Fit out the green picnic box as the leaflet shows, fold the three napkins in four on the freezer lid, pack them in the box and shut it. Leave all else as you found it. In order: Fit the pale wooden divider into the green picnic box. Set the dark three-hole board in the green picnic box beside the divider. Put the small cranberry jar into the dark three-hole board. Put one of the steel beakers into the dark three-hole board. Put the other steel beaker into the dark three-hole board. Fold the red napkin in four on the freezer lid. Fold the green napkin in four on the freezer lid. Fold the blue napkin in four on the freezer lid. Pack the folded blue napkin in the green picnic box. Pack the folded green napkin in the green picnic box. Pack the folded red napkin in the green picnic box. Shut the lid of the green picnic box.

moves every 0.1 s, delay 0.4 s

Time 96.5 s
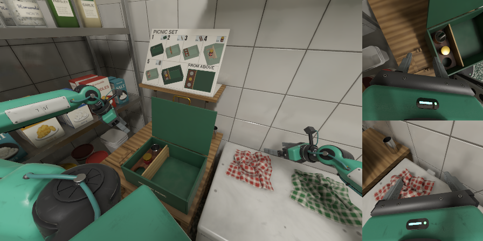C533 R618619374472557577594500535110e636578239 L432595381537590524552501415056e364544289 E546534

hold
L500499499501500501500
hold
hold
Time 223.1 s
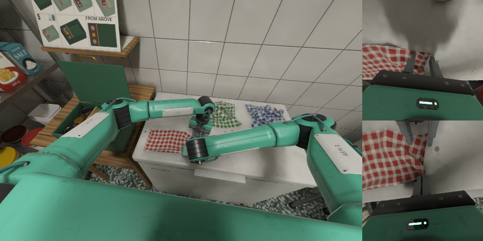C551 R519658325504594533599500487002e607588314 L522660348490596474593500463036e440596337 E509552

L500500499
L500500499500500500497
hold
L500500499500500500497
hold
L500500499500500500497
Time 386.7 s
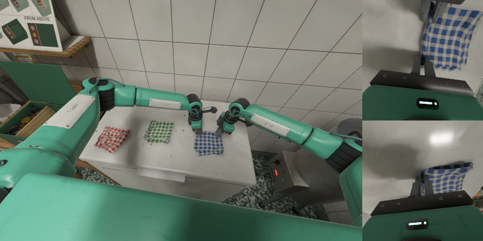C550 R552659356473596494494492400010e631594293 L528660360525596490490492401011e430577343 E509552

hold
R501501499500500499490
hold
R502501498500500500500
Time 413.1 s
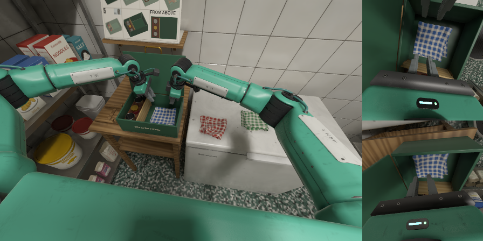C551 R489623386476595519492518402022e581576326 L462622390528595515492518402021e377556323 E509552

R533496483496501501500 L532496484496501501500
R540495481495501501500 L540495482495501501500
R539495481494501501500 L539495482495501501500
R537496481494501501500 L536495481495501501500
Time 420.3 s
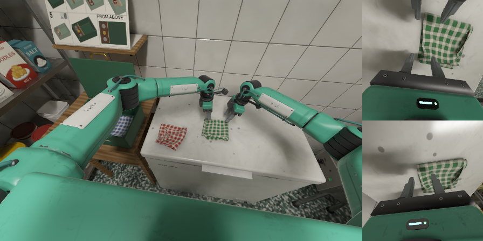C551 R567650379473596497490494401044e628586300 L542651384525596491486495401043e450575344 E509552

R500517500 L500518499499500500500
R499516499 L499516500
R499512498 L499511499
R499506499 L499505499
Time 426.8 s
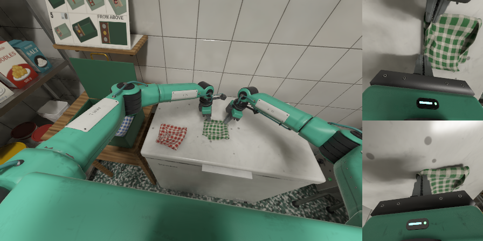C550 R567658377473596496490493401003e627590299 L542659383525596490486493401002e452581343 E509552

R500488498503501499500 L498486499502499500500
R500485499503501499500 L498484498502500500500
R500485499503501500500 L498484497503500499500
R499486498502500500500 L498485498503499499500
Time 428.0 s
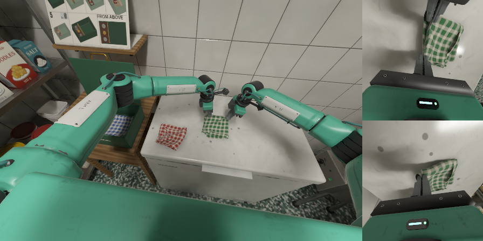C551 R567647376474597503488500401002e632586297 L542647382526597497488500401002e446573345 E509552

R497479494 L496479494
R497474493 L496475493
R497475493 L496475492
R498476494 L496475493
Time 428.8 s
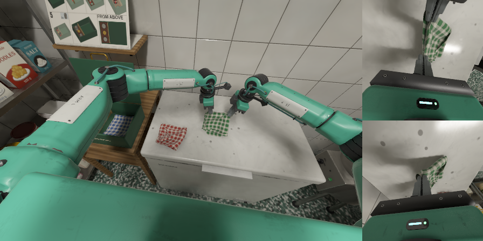C551 R566637374474597503488500401002e634582296 L541637380526596497488500401002e443567346 E509552

R485474495 L483475494e486483501
R482473495500499500500e494488510 L480474495500500501500e483483500
R481474495 L479474495
R481474495 L480474495500499501500
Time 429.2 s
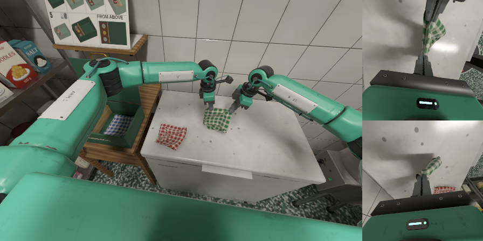C551 R565627371474597503488500401002e636578296 L540627377526596497488500401002e439562346 E509552

R482474495 L480475495
R482473495500499499500 L480475495
R480474495 L479475495
R476478496 L474478496
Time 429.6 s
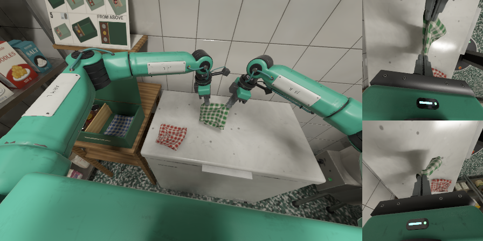C551 R557615369474596503489500401002e635573299 L532614374526596497489500401002e431555346 E509552

R471482498 L469482498
R468483498 L467484499
R467484498 L466484499
R468484498 L466484499
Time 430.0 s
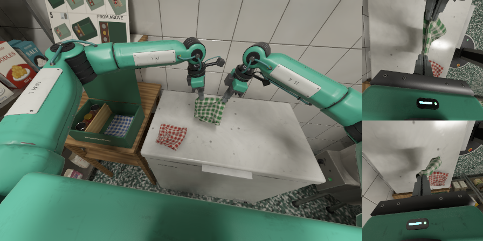C551 R549603367474597503489500401002e631569303 L524603372526597498489501401002e423549345 E509552

R468484498 L467484499
R468484498 L468485498
R471485498 L470486498
R482490498 L481491499e488495494
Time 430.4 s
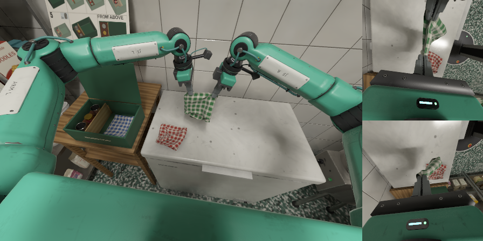C551 R537597367475597503489500401002e623566310 L512597372526596498489500401002e411546341 E509552

L493496499
hold
hold
hold
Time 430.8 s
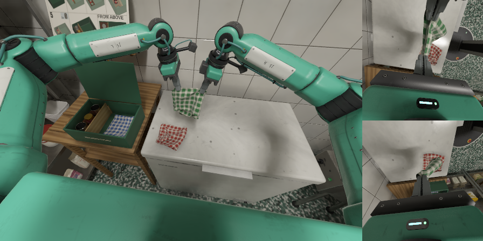C551 R523590366475597503490500401002e614562317 L497590371526596498489500401002e399544336 E509552

hold
hold
hold
hold
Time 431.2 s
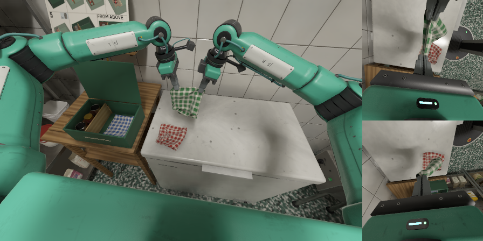C551 R522590366474597503490500401002e612561318 L496590371526597497489500401002e398543336 E509552

hold
hold
hold
hold
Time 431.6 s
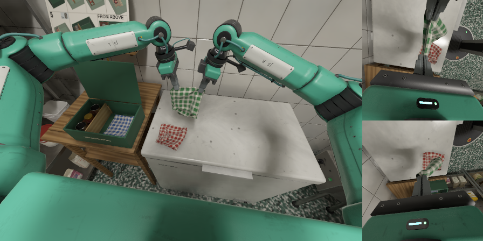C551 R522590366474597503490500401002e612561318 L496590371526596497489500401002e398543336 E509552

hold
hold
B498505500
B493516500
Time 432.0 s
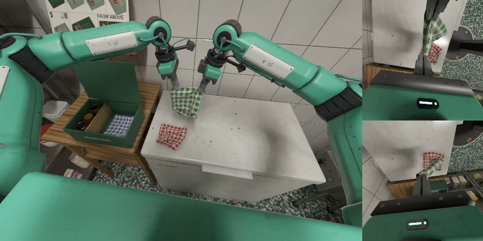C551 R522590366474597503490500401002e612561318 L496590371526596497489500401002e398543336 E509552

L498500499500499500500 B488528499
B484538499
L493499498 B480546499
B477552499
B476555499
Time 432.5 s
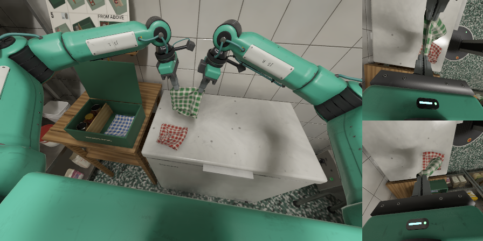C551 R522590366474596503490500401002e610561317 L496590371526597497489500401002e395543335 E509552

B476556499
B477554499
B478550499
R502500500 B481542499
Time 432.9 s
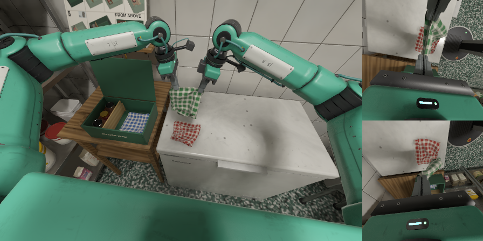C551 R522590366474597503490500401002e612561318 L496590371526596497490500401002e397543335 E509552

B486533499
B491523500
B495511500
hold
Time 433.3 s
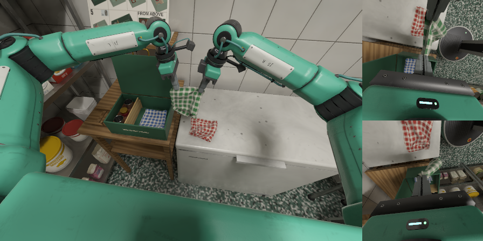C551 R522590366475597503490500401002e613561318 L497590371527596497490500401002e398543336 E509552

hold
hold
hold
hold
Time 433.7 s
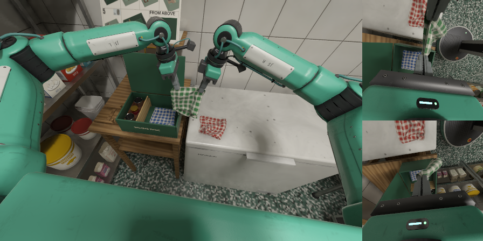C550 R523590366475597503490500401002e614561318 L497590372527596497490500401002e400543336 E509552

hold
hold
hold
R501499499 L501499499500500500500
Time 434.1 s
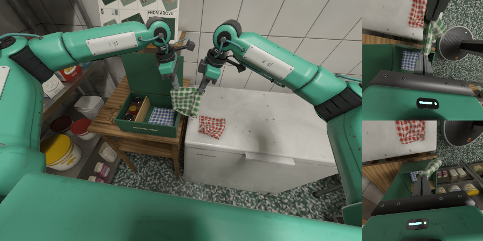C551 R522590366474597503490500401002e612561318 L496590371526596497490500401002e397543336 E509552

hold
hold
hold
hold
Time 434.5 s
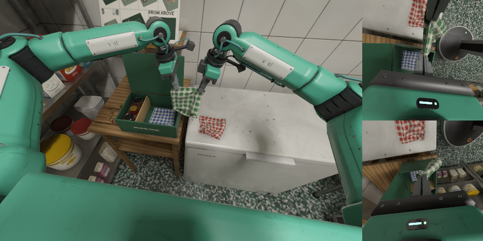C551 R522590366474597503490500401002e612561318 L496590371526596497490500401002e398543336 E509552

R489500502 L489500502
R478500506501500500500 L477500506501500500500
R472500508 L471500508501500500500
R472500508501500500500 L471500509
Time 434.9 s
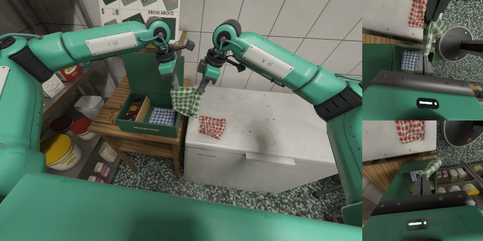C551 R522590366475597503490500401002e612561318 L496590371527596497490500401002e398543336 E509552

R474500508501500500500 L473500508501500501500
R475500508502500500500 L475500508
R475500508 L475500508501500501500
R474500508 L474500508501499500500
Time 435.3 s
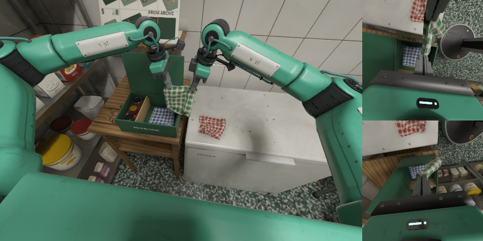C551 R512590369475597503490501401002e605561321 L487590374527596498490501401002e392544333 E509552

R474500507501499500500 L474500507501499500500
R475501507 L475501507501500501500e489501492
R481506505 L481507505e492501494
R487512503 L487513503499500501500
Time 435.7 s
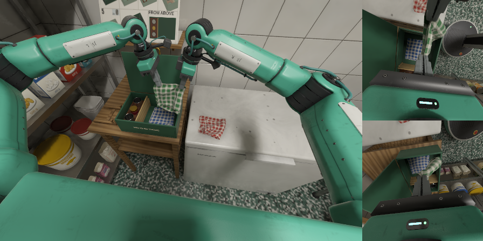C551 R500591373474597505490502401002e594560325 L475590378526596499490502401002e385545328 E509552

R490516503499500501500 L490515503
R490516503 L490515503499500500500
R489516502499500500500 L489516503499500500500
R489516500499500500500 L489516501499500500500
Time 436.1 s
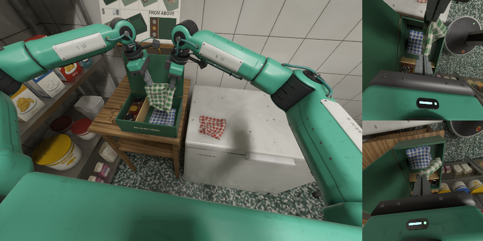C551 R491592376475597505491503400002e584559328 L466592381526597500490503401002e380546324 E509552

R494519497498501500500 L493519497498500500500
R499522494497501500500 L498522494497500501500
R501524493497500501500 L500524493497500501500
R500523491496500501500 L500522491496500501500
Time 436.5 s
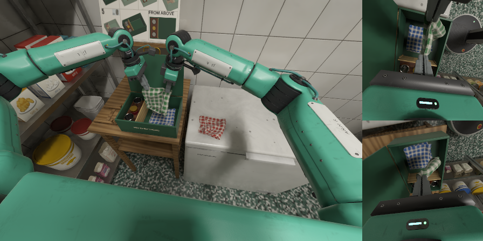C551 R486600378474597503491501400002e578563328 L460600382526597498490501400002e377550322 E509552

R498516483495500501500 L498515484495500501500
R497508476493500500500 L497508476493500501500
R498505473492500500500 L496505472492500501500
R498505475493500501500e499505500 L497505475493500501500e497500497
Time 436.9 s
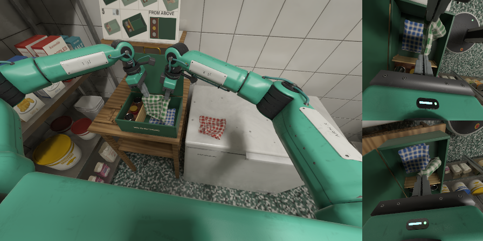C551 R484611376474596499490496401002e577568328 L458611381525596493490496401002e376554322 E509552

R500507488495500501500e498510498 L499507488495500501500
R502509500496500501500 L501509501496500501500
R502510506497500500500 L502510506497500501500
R502509507498500500500 L502510507498500501500
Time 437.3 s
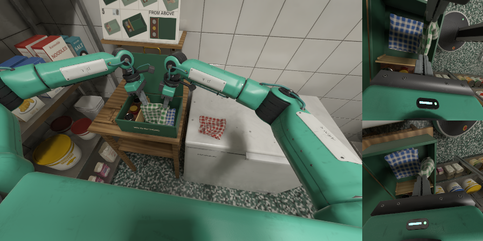C551 R482616366473596489490486402002e578573327 L457616371524595483490485402002e375556320 E509552

R502509505498500500500 L501509506498500500500
R502509505 L502509506498500500500
R502509507 L502509507500500500500
R503509508 L502509507
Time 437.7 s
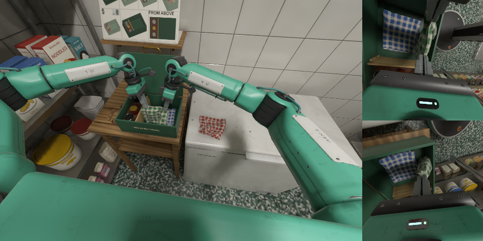C551 R482620366472595483490480402002e576577326 L457620371524595478490480403002e376557321 E509552

R503509508501500500500 L502509507502500500500
R502509508502500500500 L502509507
R502509507502500500500 L502509508502500500500
R503509506502500500500 L502508507
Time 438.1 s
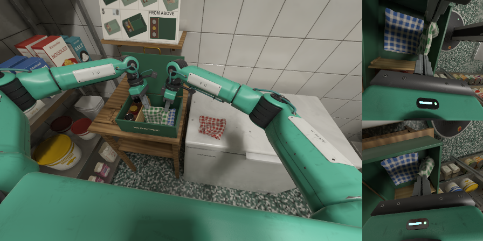C551 R483625370472594482490478403002e574578326 L457625375524594476490478403002e379560323 E509552

R502505503 L502505504
hold
R501499499
L500498498
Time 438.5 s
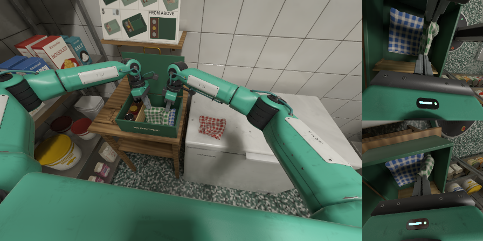C551 R483630374472595484491480402002e573579326 L458630379524595478490480402002e381562325 E509552

hold
hold
hold
L502498498
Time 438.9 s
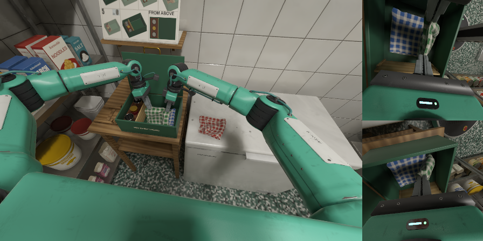C551 R484631375472595484491481402002e572580326 L458631379524595479490480402002e382562325 E509552

hold
hold
hold
R502502502501500500500 L501502502502500500500
R502506505502500499500 L502506505503500500500
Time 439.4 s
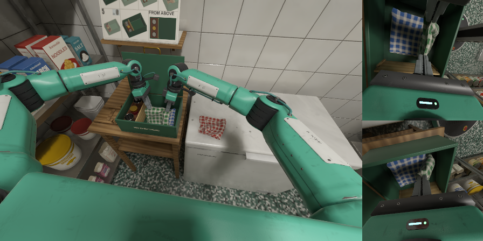C551 R484631375472595484491481402002e572580326 L458630379524595479490480402002e382562325 E509552

R502507506503500499500 L502508506503500500500
R502507506503500500500 L502507507503500500500
R502507506503500500500 L502506506503500500500
R502507506503500500500 L503507506503500500500
R502506506503500500500 L503507506503500500500
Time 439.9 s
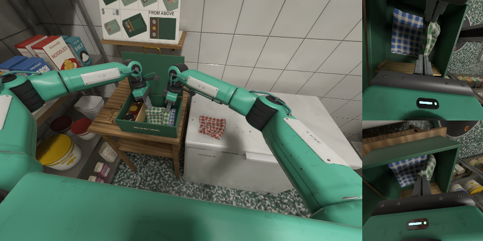C551 R484632376473595485491482402002e572580326 L458632381524595481490483402002e382563326 E509552

R503507506503500500500 L502507506503500500500
R503508506504500500500 L502508506504499499500
R502509506505500499500 L502509507504500499500
R502509506505500499500 L502508507505500500500
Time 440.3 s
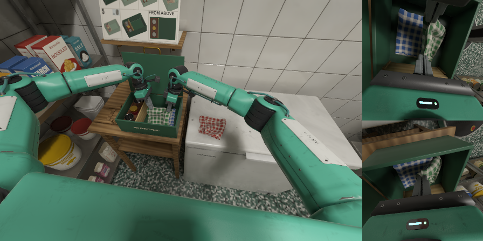C551 R484635379473596489491486401002e571581325 L459635384524596484490486401002e383564326 E509552

R502509506505500500500 L502509506505500500500
R502509507505500500500 L502509506505500499500
R502509506505500500500 L502509506505500499500
R502510506506501499500 L501509506506500499500
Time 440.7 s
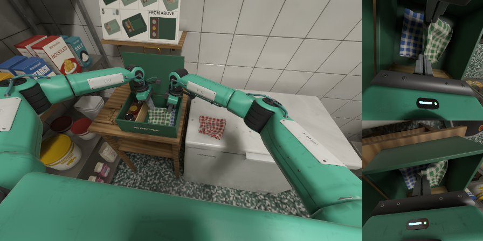C551 R485639382473596494491491401002e571582325 L459639387525596489490491401002e384566327 E509552

R502510506507501499500 L502510506507500499500e502503501
R502509506508500499500 L502510506508500499500
R502509505508500499500 L502509505508500499500
R501505503505500500500 L501505503505499500500
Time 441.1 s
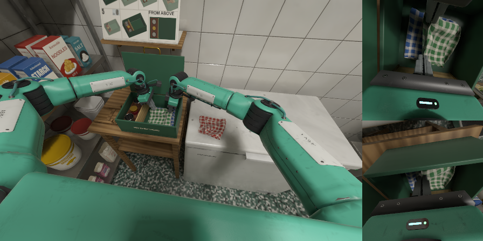C551 R485645386474597502491500400002e570584325 L460644391526597497490499401002e385568327 E509552

hold
hold
hold
hold
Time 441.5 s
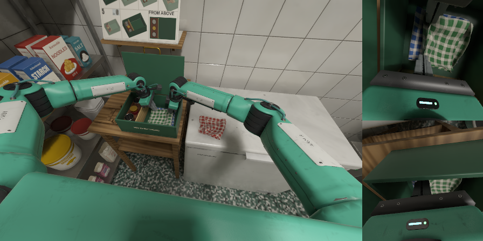C551 R486649389476596513490511401002e571586324 L460649394527596507490510401002e384570326 E509552

hold
R501498498
hold
hold
hold
R501499498500500500520 L501499499500500500520
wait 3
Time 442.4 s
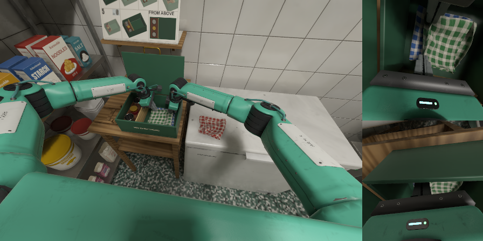C551 R486650390475596514490512401002e572586324 L460650394527596509491512401002e384570326 E509552

hold
hold
hold
hold
